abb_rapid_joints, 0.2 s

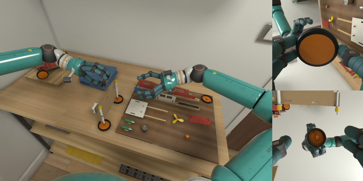R joints 111 89 -81 104 -7 51 2, 503 -111 212, -3 95 -30, -100 -4 -4, 79, tips 0 -49 145, 12 48 147, -12 47 147. L joints 128 75 -94 95 -4 57 83, 504 41 236, -21 -91 -36, 28 29 -91, 58, tips 0 38 145, 12 -37 147, -12 -37 147. Torso joints 354. Base. Camera 63 -92 621, 71 0 -71, 3 -100 3
T_ROB_R: MoveAbsJ [111.2,88.9,-81.3,104.2,-6.5,51.2,2.3], vmax, fine, tool0;
T_ROB_R: g_MoveTo 79.3;
T_ROB_R: Set_thumb [0.0,-48.9,145.3];
T_ROB_R: Set_index [11.5,47.6,146.6];
T_ROB_R: Set_middle [-11.5,47.4,146.5];
T_ROB_L: MoveAbsJ [127.5,75.0,-93.8,95.0,-4.3,57.4,83.3], vmax, fine, tool0;
T_ROB_L: g_MoveTo 57.9;
T_ROB_L: Set_thumb [0.0,37.7,145.5];
T_ROB_L: Set_index [11.5,-37.2,146.6];
T_ROB_L: Set_middle [-11.5,-37.3,146.7];
Set_torso [354.5];
Set_base [0.0,0.0,0.0];

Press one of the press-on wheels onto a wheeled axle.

T_ROB_R: MoveAbsJ [114.0,89.5,-83.5,95.6,-17.1,62.4,5.8], vmax, fine, tool0;
T_ROB_R: g_MoveTo 79.7;
T_ROB_R: Set_thumb [0.0,-49.2,145.3];
T_ROB_R: Set_index [11.5,48.0,146.5];
T_ROB_R: Set_middle [-11.5,47.7,146.5];
T_ROB_L: MoveAbsJ [132.8,67.4,-95.8,85.6,-13.3,65.6,83.9], vmax, fine, tool0;
T_ROB_L: g_MoveTo 42.9;
T_ROB_L: Set_thumb [0.0,23.7,143.3];
T_ROB_L: Set_index [11.5,-25.8,144.7];
T_ROB_L: Set_middle [-11.5,-26.0,145.4];
Set_base [-0.1,-0.1,0.0];
